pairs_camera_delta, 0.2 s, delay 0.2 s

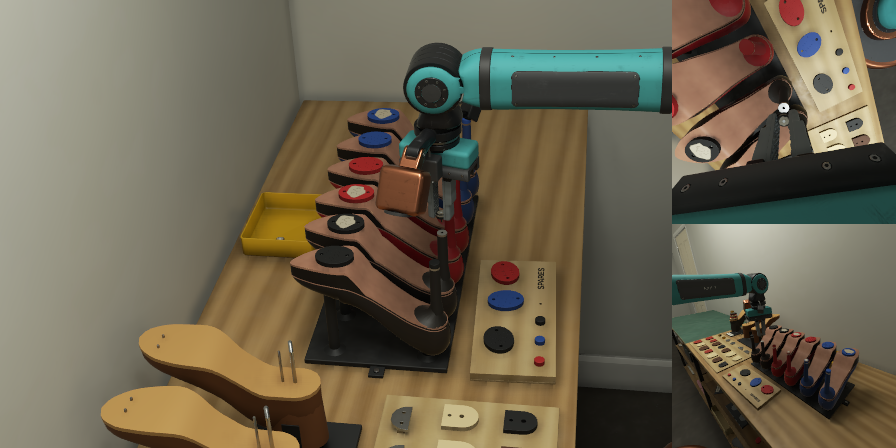R 162 -22 1727, 9 83 55, 89 18 -42, 14. Base. Camera 1174, -8 -83 -55

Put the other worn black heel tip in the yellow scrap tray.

position x=-22 y=-22 z=+15 grip=-14 | base forward=+0 left=+0 turn_left=+0.0
